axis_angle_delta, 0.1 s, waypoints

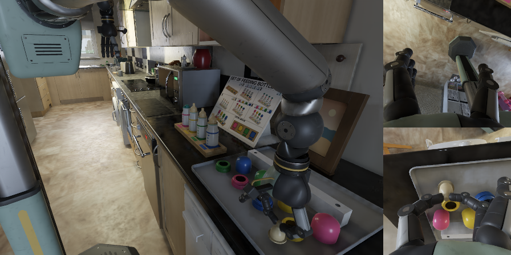R 335 -660 969, 0 -1 -100, 27 96 -1, 8, tips 0 -15 128, 23 96 135, 0 10 130, -23 95 135. L 364 317 1300, 0 1 -100, 0 -100 -1, 126, tips 0 76 145, 23 -74 147, 0 -74 147, -23 -74 147. Base. Camera -18 -794 1331, 59 72 -37, 77 -63 0

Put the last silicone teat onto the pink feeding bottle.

right position: 1.6 6.5 3.1; rotation: 0.53 0.32 0.78 0.7; gripper: 0.0; thumb: 0.0 0.2 -0.1; index: 0.0 -0.7 0.5; middle: 0.0 -0.3 -0.2; ring: 0.0 -0.5 0.4
left position: -0.1 0.1 0.0; rotation: -0.94 0.31 0.12 0.4
base: 0.0 0.0 0.0
